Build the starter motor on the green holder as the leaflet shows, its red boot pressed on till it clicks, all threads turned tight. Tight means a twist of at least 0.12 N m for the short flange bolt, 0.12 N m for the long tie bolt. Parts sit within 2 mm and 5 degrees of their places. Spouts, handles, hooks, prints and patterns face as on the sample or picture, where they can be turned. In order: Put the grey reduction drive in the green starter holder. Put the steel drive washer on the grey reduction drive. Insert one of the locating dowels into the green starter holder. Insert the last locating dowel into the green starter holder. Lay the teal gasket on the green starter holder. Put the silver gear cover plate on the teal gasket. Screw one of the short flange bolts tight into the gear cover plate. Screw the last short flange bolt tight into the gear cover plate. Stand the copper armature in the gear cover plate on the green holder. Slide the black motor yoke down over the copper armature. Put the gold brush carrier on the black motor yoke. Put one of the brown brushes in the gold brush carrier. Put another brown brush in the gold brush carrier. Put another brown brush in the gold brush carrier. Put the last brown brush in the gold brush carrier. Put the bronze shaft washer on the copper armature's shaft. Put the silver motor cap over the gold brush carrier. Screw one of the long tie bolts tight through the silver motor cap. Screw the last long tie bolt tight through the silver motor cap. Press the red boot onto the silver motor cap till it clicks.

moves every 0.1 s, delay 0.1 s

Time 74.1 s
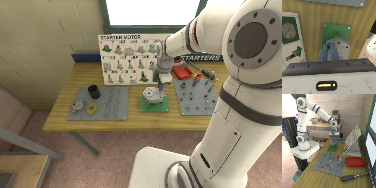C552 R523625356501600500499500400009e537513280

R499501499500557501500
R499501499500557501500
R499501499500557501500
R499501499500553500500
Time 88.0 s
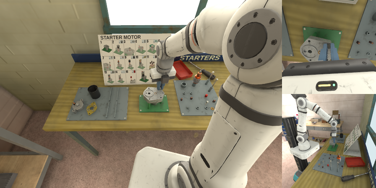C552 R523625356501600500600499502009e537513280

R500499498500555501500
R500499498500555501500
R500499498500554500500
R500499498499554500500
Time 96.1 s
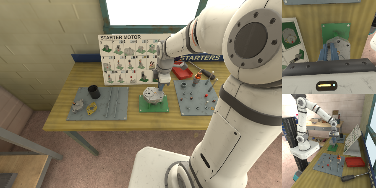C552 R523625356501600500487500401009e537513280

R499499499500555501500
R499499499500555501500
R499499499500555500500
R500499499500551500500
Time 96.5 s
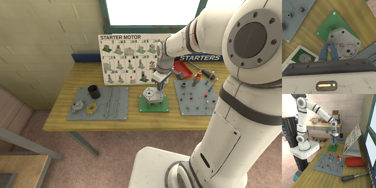C552 R523625356501600500419500441009e537513280

R500499499500532500500
R500499499500512500500
hold
hold
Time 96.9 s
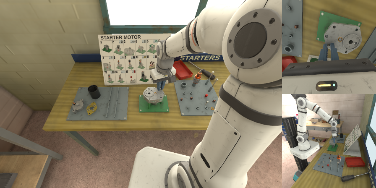C552 R523625355501600500406501466009e537513280

R500499499500500500510
R500499499500500500507
hold
hold
hold
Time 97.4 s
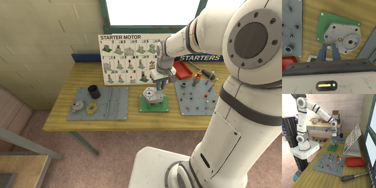C552 R523625355501600500406501466016e537513280

R500500501
R500501501500496500500
R500501501500478500500
R500500500500458500500
R500500500500448500500
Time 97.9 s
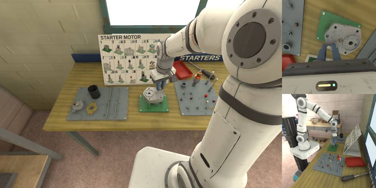C552 R523625356501600500416500446016e537513280

R500500500500446500500
R500500500500445500500
R500499500500446500500
R500499500500446500500
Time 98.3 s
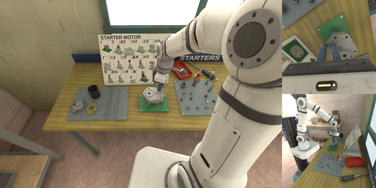C552 R523625356501600500480500402016e537513280

R500500500500446500500
R500500500500446500500
R500500500500446500500
R500500500500445500500
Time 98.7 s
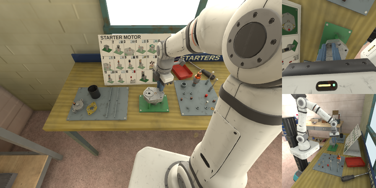C552 R523625356500600500557500418016e537513280

R500500500500445499500
R500500499500446499500
R500500499500446500500
R500500500500446500500
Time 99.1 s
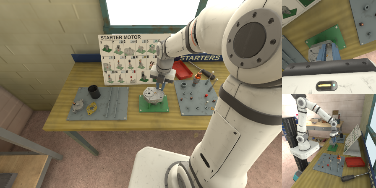C552 R523625356501600500599499484016e537513280

R500499500500446500500
R500499500500446500500
R500500500500446500500
R500500500500446499500
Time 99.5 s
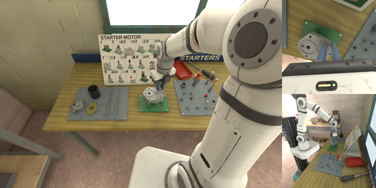C552 R523625356500600500580500560016e537513280

R500500500500446499500
R500500500500446500500
R500500500500446500500
R500500500500445500500
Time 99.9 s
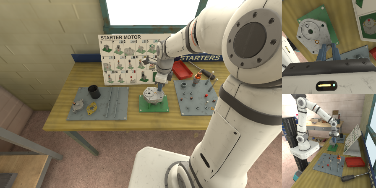C552 R523625356500600500512500599016e537513280

R500499500500445500500
R500500500500446500500
R500500500500450500500
R500500500500468500500
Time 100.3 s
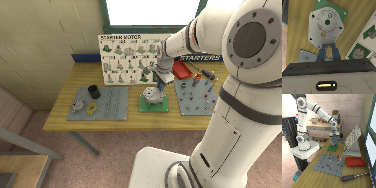C552 R523625356500600500437500578016e537513280

hold
hold
R500500500500500500484
hold
hold
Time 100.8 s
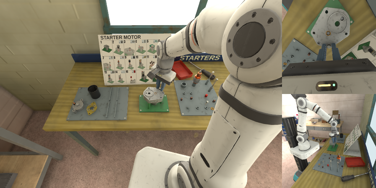C552 R523625356500600500424500564016e537514280

hold
hold
hold
R500499499500504500500
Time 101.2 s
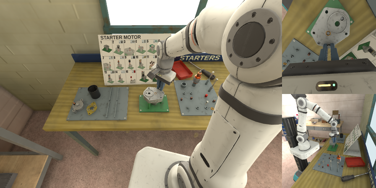C552 R523625356500600500424500565009e537514280

R500499499500523500500
R500499499500544500500
R500499499500554500500
R500499499500556500500
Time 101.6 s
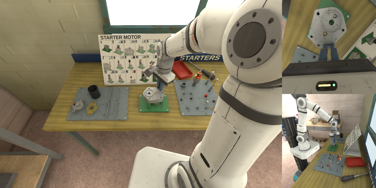C552 R523625356500600500458500591009e537513280

R500499499500557500500
R500499499500558500500
R500499499500557500500
R501499499499553500500
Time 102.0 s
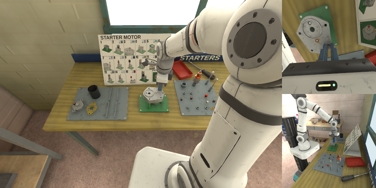C552 R523625356501600500538499592009e537513280

R500499499499534500500
R500499499500514500500
hold
hold
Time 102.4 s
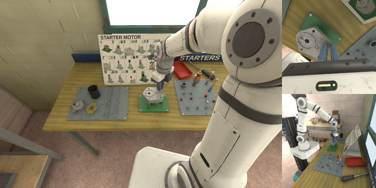C552 R523625356501600500572500569010e537513280

R500499499500500500510
R500499499500500500506
hold
hold
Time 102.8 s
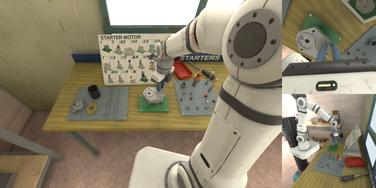C552 R523625356501600500572500569015e537513280

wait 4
R500501500
hold
hold
hold
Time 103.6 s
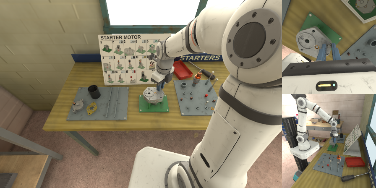C552 R523626356501600500572500569015e537513280

R500495500
R501491500500499500508
R509488499500497500500
R520488497500495500500
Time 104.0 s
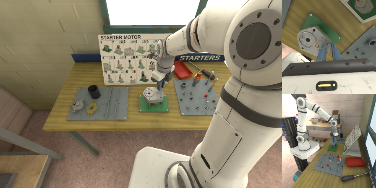C552 R525622355501600500571500571023e538513278

R534491495500494500500
R544497494500494500500
R549503494500494500500
R551506493500495500500
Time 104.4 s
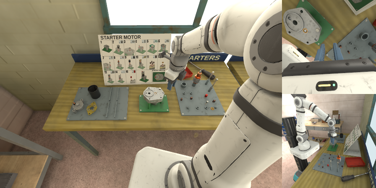C552 R542621353500600500564500577023e542512274

R551508493500496500500
R550510493500496499500
R550512494500495499500
R550513493500495499500
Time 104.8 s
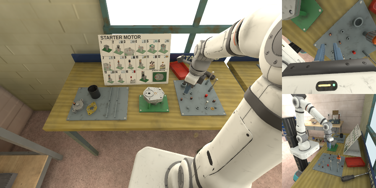C552 R564625350500600500559500581023e547512276

R549515493500496499500
R547517494500496499500
R542518495500495499500
R535519495500495499500
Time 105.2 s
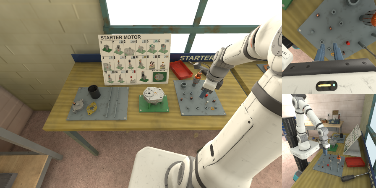C552 R583632347500600500553500584023e554514281

R525518497500495499500
R515516498500496500500
R507511499500497500500
R502506500
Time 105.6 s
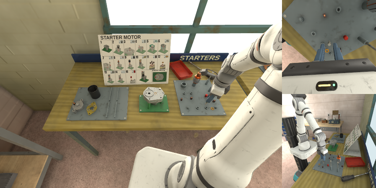C552 R591638346499600500548501588023e559516285

R500502500500500499500
hold
hold
R500503500500495500500
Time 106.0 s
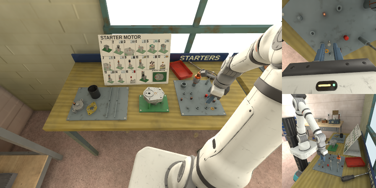C552 R591639346500600500548500588023e559517286

R500507500500491500500
R500509500500493500500
R500509500
hold
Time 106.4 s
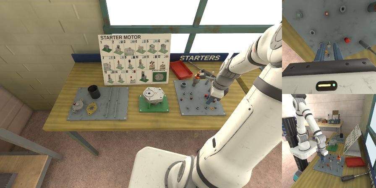C552 R591642347500600500540500592023e560518288

R500502500
hold
R500500500500500500477
hold
hold
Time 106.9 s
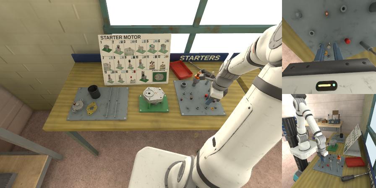C552 R591643347500600500540500592022e561518288

hold
hold
hold
hold
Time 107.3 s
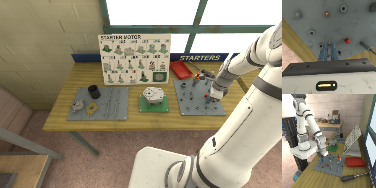C552 R591643347500600500540500592009e561518288

hold
R500497500
R500493500500499500500
R498491499500492500500
R496490499500485500500
R492489499500482500500
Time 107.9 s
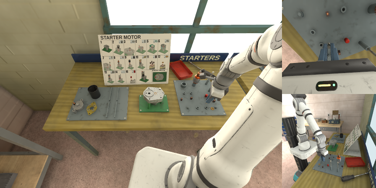C552 R590640346500600500533500594009e559517286

R489488499500481500500
R485487499500481500500
R481486499500481500500
R478486498500481500500
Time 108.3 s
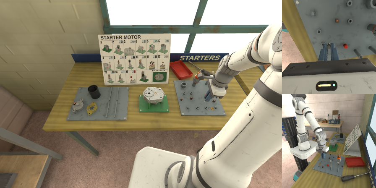C552 R585635346500600500505500600009e555514281

R476486498500481500500
R473486498499481501500
R471486498500481501500
R469486498500481500500
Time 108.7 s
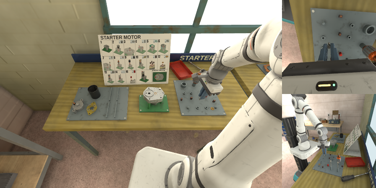C552 R574629345500600499477501597009e549512275

R468486497500481500500
R467486498500481500500
R467487497500481501500
R467487497500481501500
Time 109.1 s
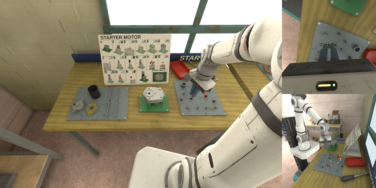C552 R560623344501600500450501587009e545511268

R467488497500481501500
R467489498500481500500
R468490498500481500500
R469492498500481501500
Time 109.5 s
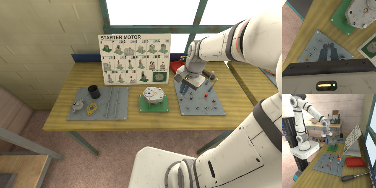C552 R546618343501600500427501569009e542510263

R470493498500481501500
R472494498500481500500
R475495498500481500500
R478497498500481501500
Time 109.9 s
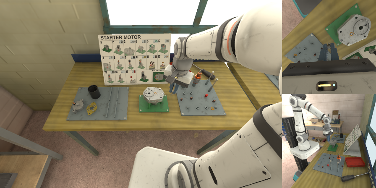C552 R534615342501600500411501545009e541510261

R480499499500481501500
R483501499500481500500
R487503499500481500500
R491505499500481500500
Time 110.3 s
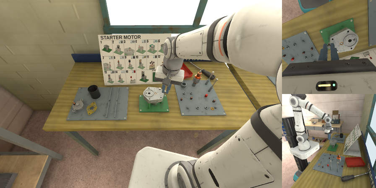C552 R526615342501600500402501518009e541510262

R495506500500483500500
R497505500500489500500
R499504500
hold
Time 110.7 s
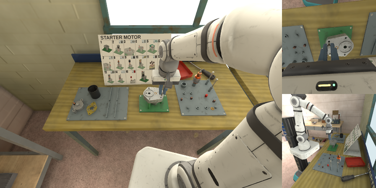C552 R523617342501600500400501497009e540510263

hold
hold
R500503500500500501500
R501506501499500502500
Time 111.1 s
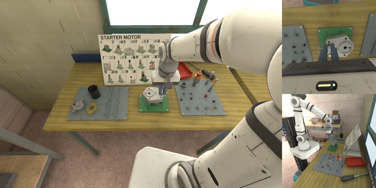C552 R523618342500600500400500497009e540510264

R501508501499500502500
R500509500
R500509499
R500509500
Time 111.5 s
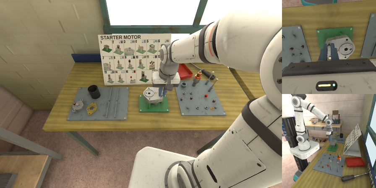C552 R524622342498600499400498497009e540511266

R500509500
R500508500
R500505500
hold
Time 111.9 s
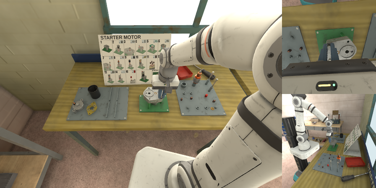C552 R523625342498600499400498497009e539511268

hold
R500501501500522500500
R500501501500544500500
R500501500499553499500
R500501500499554500500
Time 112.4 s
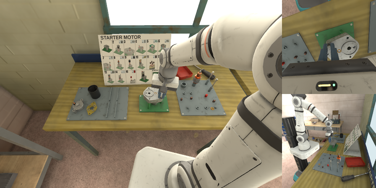C552 R523625342498600500407498537009e539511268

R500501500499554500500
R500501500498554500500
R501501500498554500500
R501501500499554500500
